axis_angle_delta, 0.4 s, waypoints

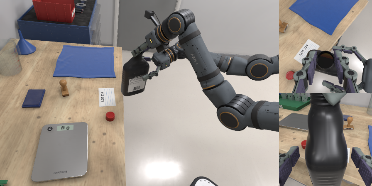R 705 122 1056, 36 87 -33, 92 -39 -1, 94. L 706 136 1163, 64 -6 -77, -9 -100 0, 32. Camera 322 671 1537, 40 -62 -67, -76 -64 14

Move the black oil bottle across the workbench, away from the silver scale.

right position: 0.0 0.5 -0.3; rotation: -0.87 -0.01 -0.49 0.5
left position: -0.1 0.0 0.3; rotation: -0.18 -0.96 0.22 0.2; gripper: 1.5
